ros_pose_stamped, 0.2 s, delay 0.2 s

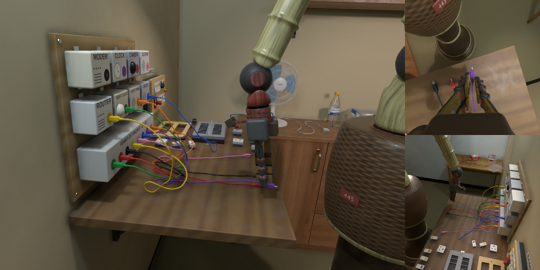R 427 -103 64, -13 13 -98, 70 72 0, 11. Base. Camera 859 451 405, -38 -87 -31, -92 38 4
pose: {position: {x: 0.4272, y: -0.1030, z: 0.0639}, orientation: {x: -0.375, y: -0.922, z: -0.035, w: 0.086}}
gripper: {position: 0.0106}
base: {forward: 0.0000, left: 0.0000, turn_left: 0.000}

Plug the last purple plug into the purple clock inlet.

pose: {position: {x: 0.4547, y: -0.1219, z: 0.1816}, orientation: {x: -0.446, y: -0.890, z: -0.041, w: 0.087}}
gripper: {position: 0.0000}
base: {forward: -0.0001, left: 0.0001, turn_left: 0.000}
